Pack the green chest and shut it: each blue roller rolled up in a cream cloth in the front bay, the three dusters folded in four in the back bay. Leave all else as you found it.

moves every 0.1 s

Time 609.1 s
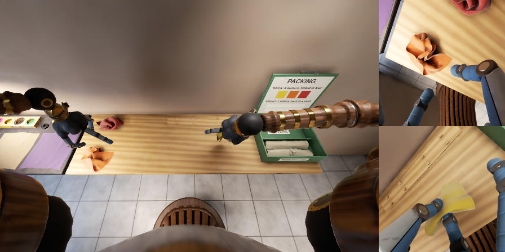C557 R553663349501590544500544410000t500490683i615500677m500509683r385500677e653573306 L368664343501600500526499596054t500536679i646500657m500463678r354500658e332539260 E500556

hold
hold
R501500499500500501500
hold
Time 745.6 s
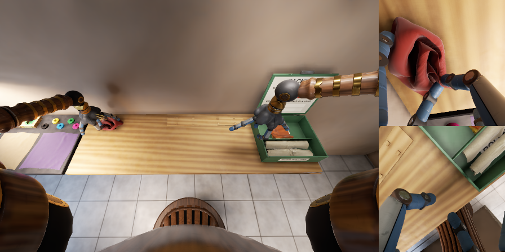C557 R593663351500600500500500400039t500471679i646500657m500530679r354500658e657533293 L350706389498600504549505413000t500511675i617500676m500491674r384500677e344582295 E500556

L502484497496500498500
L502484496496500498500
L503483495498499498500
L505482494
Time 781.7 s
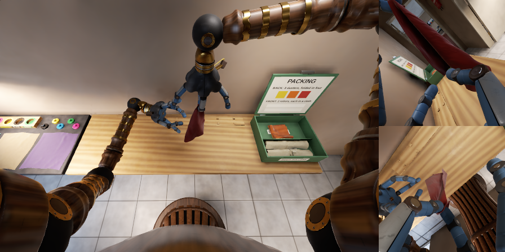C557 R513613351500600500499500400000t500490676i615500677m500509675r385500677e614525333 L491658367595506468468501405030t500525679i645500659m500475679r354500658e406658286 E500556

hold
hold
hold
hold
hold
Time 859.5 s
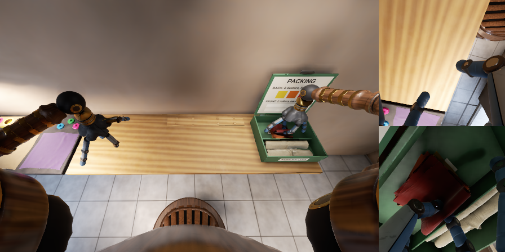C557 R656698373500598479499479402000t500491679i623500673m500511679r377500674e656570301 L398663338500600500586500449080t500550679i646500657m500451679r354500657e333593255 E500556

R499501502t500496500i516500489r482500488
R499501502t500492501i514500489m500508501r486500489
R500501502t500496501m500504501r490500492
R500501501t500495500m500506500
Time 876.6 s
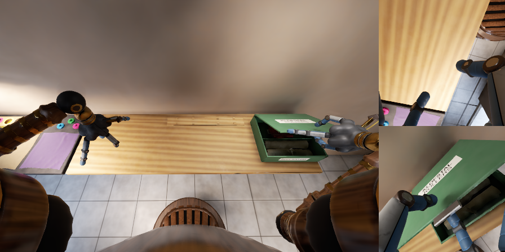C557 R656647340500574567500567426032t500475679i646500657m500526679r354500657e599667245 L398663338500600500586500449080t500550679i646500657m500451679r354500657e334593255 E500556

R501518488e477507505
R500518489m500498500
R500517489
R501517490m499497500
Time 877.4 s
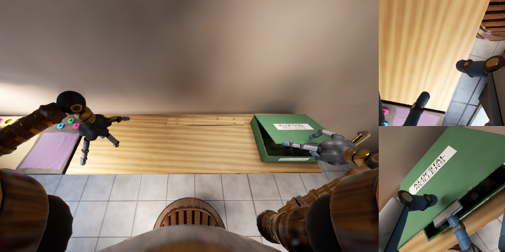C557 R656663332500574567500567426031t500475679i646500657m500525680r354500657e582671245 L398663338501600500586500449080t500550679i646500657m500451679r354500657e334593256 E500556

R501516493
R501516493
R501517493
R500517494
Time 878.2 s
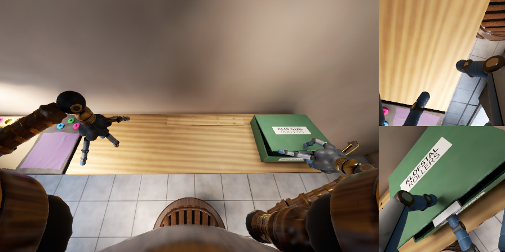C557 R656676328500574567500567426031t500475679i646500657m500525679r354500657e571673246 L398663338501600500586500449080t500550679i646500657m500451679r354500657e334593255 E500556

R501504497
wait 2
Rm500498500
hold
R500500499
R500503499m500498499
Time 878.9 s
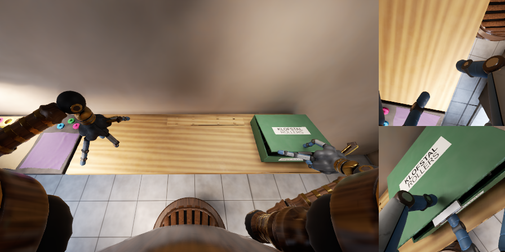C557 R656677328500574567500567426031t500475679i646500657m500526679r354500657e570673246 L398663338501600500586500449080t500550679i646500657m500451679r354500657e334593255 E500556

R501506499
R501508498
R501509498
R500510498
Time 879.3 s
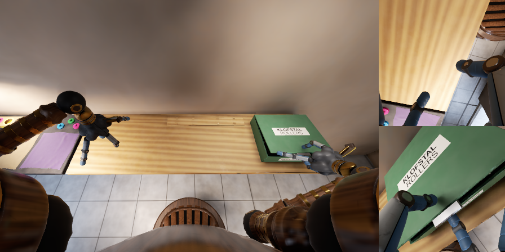C557 R656680327500574567500567426031t500475679i646500657m500526679r354500657e569673246 L398663338501600500586500449080t500550679i646500657m500451679r354500657e334593256 E500556

R500510498m500497498
R501509498
R501509498
R500508498
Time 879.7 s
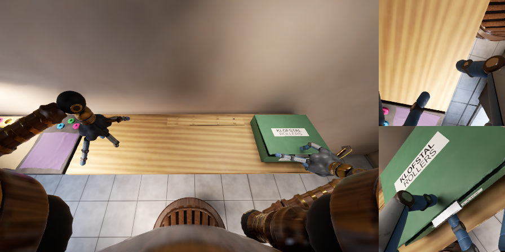C557 R656685327500574567500567426030t500475679i646500657m500525678r354500657e566673246 L398663338501600500586500449080t500550679i646500657m500451679r354500657e334593256 E500556

R500507499
R501506499m499499499
R501506499
R501506499
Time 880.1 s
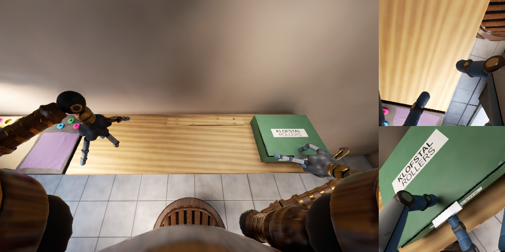C557 R656688327500574567500567426031t500475679i646500657m500525678r354500657e565673246 L398663338501600500586500449080t500550679i646500657m500451679r354500657e334593255 E500556

R501506499m500498500
R500505499m500498500
R500504499
R500504499
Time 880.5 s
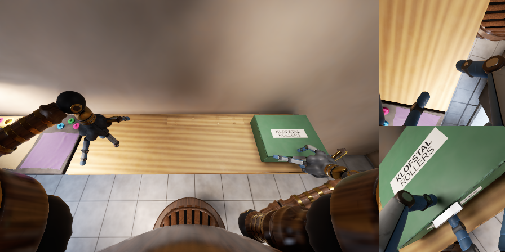C557 R656690327500574567500567426032t500475679i646500657m500526679r354500657e564673246 L398663338501600500586500449080t500550679i646500657m500451679r354500657e334593255 E500556

R501503499
R501502499m500497499
R501502499
Rm500500499
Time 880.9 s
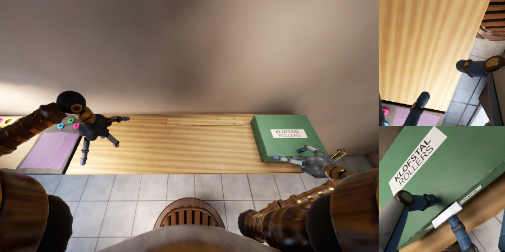C557 R656691327500574567500567426029t500475679i646500657m500524678r354500657e564673246 L398664338501600500586500449080t500550679i646500657m500451679r354500657e334593255 E500556

Rm500501500
Rm500502501
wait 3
R501501499
hold
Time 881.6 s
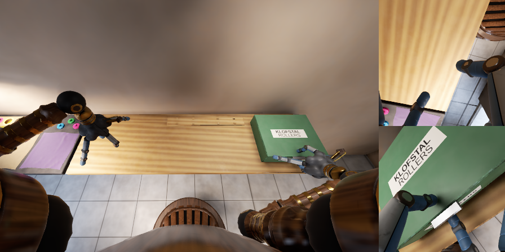C557 R656692327500574567500567426031t500475679i646500657m500525679r354500657e564673246 L398664338501600500586500449080t500550679i646500657m500451679r354500657e334593256 E500556

hold
R501500499
R501501499
R501502499
R501503499
R501503499
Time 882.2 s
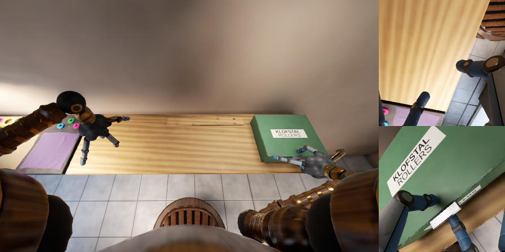C557 R656693327500574567500567426031t500475679i646500657m500525679r354500657e563673246 L398663338501600500586500449080t500550679i646500657m500451679r354500657e334593256 E500556

R501503499
R501503499
hold
hold
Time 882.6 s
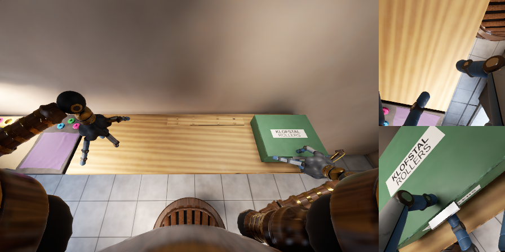C557 R656693327501574567500567426032t500474679i646500657m500525679r354500657e563673246 L398664338501600500586500449080t500550679i646500657m500451679r354500657e334593256 E500556

R500500499t500499500m500503500
R500498498
R501496498t500495499m500505500
R501495496t500497499m500502500
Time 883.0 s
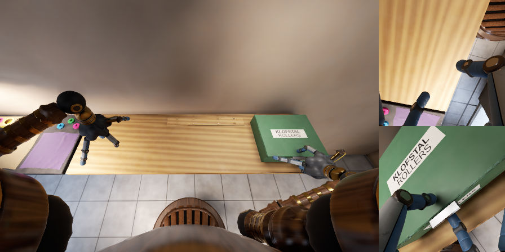C557 R656692326500574567500567426038t500471679i646500657m500529679r354500657e563673246 L398664338501600500586500449080t500550679i646500657m500451679r354500657e334593256 E500556

R501495494t500494500m500505500
R501496492t500498501m500503500
R501497489t500495501m500507500e500500496
R501498487t500498500m500503500
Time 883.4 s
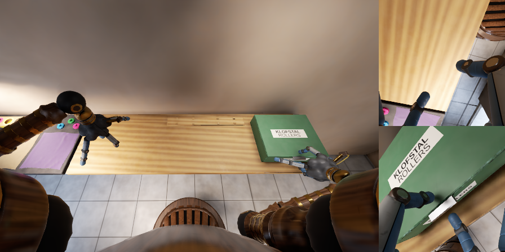C557 R656691323500574567500567426048t500466679i646500657m500534679r354500657e563673246 L398663338501600500586500449080t500550679i646500657m500451679r354500657e334593255 E500556

R501497486t500494500m500506500
R502497485t500498500m500502500
R501497486t500494500m500507500
R500497487t500498500m500502500
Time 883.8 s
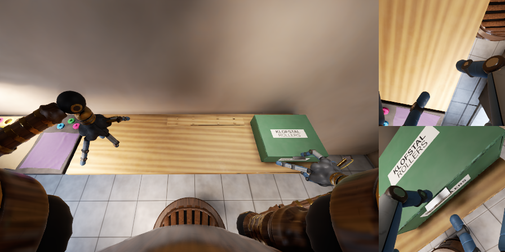C557 R656689317501574567500567426058t500461679i646500657m500539679r354500657e562673245 L398664338501600500586500449080t500550679i646500657m500451679r354500657e334593256 E500556

R499496488t500493500m500507500
R499495488t500498500m500502500
R499493488t500494500m500507500
R499492488t500499500m500502500
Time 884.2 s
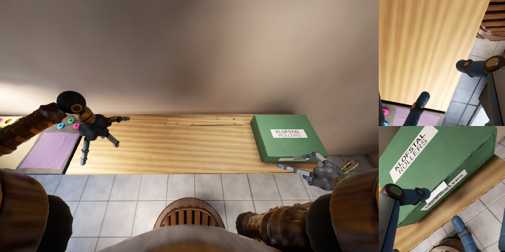C557 R655687312501574567500567426069t500456679i646500657m500544679r354500657e561673245 L398664338501600500586500449080t500550679i646500657m500451679r354500657e334593256 E500556

R499491488t500494500m500507500
R499490489t500498500m500502500
R498489489t500493500m500507500
R498489489t500498500m500501500
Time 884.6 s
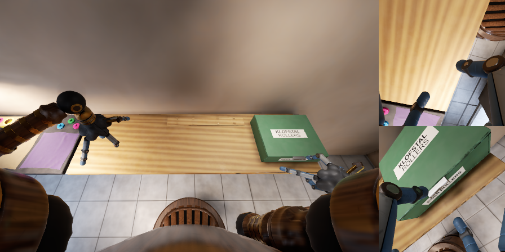C557 R654682307501574567500567426079t500451679i646500657m500549679r354500657e561673244 L398664338501600500586500449080t500550679i646500657m500451679r354500657e334593256 E500556

R497489489t500494500m500506500
R497488490t500499500m500502500
R496487491t500494500m500507500
R496487493t500499500m500502500
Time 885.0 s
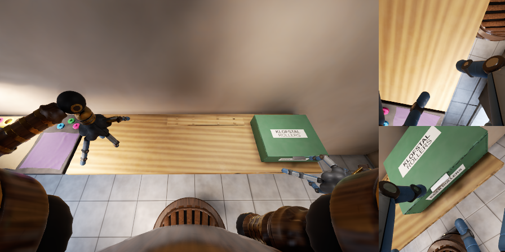C557 R652676303501574567500567426088t500446679i646500657m500554679r354500657e561673244 L398664338501600500586500449080t500550679i646500657m500451679r354500657e334593256 E500556

R495488494t500494500m500506500
R494488494t500499500m500501500
R493488494t500493500m500507500
R492487495t500499500m500501500
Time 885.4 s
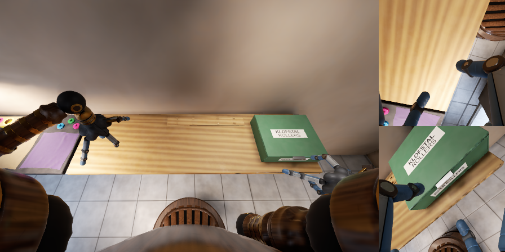C557 R649671301501574567500567426098t500441679i646500657m500558679r354500657e561673244 L398664338501600500586500449080t500550679i646500657m500451679r354500657e334593256 E500556

R491486496t500494500m500507500
R491486495t500499500m500502500
R493489496t500493500m500507500e501500494
R496492497t500494500m500506500e502500492
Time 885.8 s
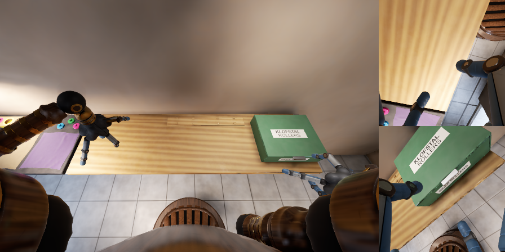C557 R646666300501574567500567426107t500436679i646500657m500563679r354500657e561673243 L398664338501600500586500449080t500550679i646500657m500451679r354500657e334593256 E500556

R496493498e502500492
R496494497e501500493
R497495497m500501500e501500492
R497494497t500497500m500503500e502500492
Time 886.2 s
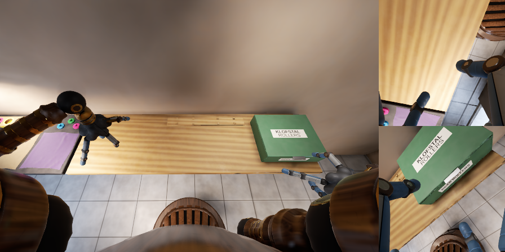C557 R644663299501574567500567426114t500433679i646500657m500567679r354500657e562673240 L398664338501600500586500449080t500550679i646500657m500451679r354500657e334593256 E500556

R496493497e502500492
R496493497e501500492
R495493497e501500491
R495492497t500497500m500503500e502500490
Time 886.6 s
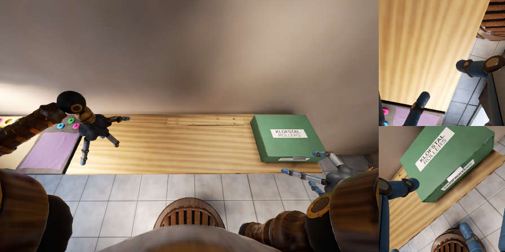C557 R641660298501574567500567426119t500430679i646500657m500569679r354500657e562673236 L398664338501600500586500449080t500550679i646500657m500451679r354500657e334593256 E500556

R494491497e502499490
R494491496m500503500e502499490
R495492496t500497500m500504500e502499490
R496493497e503499492
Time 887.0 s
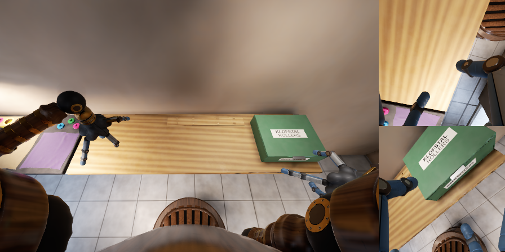C557 R638656297501574567500567426127t500427679i646500657m500573679r354500657e563673231 L398664338501600500586500449080t500550679i646500657m500451679r354500657e334593256 E500556

hold
hold
R501500499
R501500499
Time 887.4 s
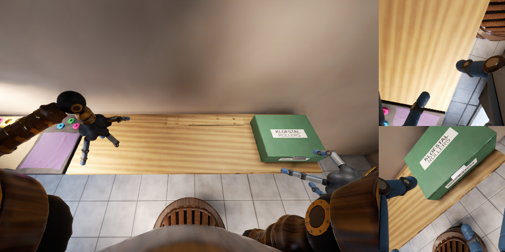C557 R638655297501574567500567426129t500426679i646500657m500574679r354500657e564673230 L398664338501600500586500449080t500550679i646500657m500451679r354500657e334593256 E500556

hold
hold
hold
hold
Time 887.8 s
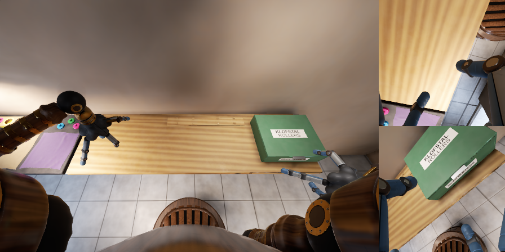C557 R638655297500574567500567426129t500426679i646500657m500574679r354500657e564673230 L398664338501600500586500449080t500550679i646500657m500451679r354500657e334593256 E500556

done
